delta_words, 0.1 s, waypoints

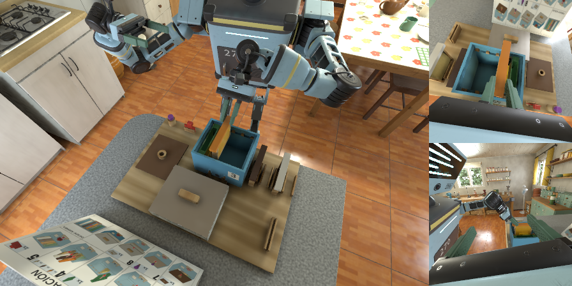R -194 364 641, 92 7 -39, -38 -16 -91, 110. L 33 538 443, -27 76 -59, -91 0 41, 21. Base. Camera 743, -2 84 55, 100 2 0

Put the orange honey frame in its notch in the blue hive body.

R right 0 L left 1 down 30 away 1 tipaway 1 tipright 1 close 21
